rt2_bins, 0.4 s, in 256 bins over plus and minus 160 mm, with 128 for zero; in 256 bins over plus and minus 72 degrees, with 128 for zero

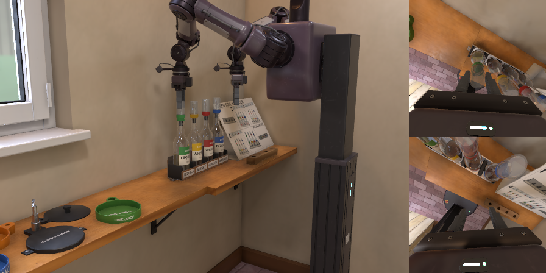R 368 -99 301, 0 0 -100, 53 -85 0, 54. L 480 160 302, 0 0 -100, 38 -93 0, 35. Base. Camera -502 1476 496, 54 -82 -19, -84 -55 0

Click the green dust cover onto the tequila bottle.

0 127 128 128 128 128 128 130 127 128 111 128 128 128 197 128 128 128
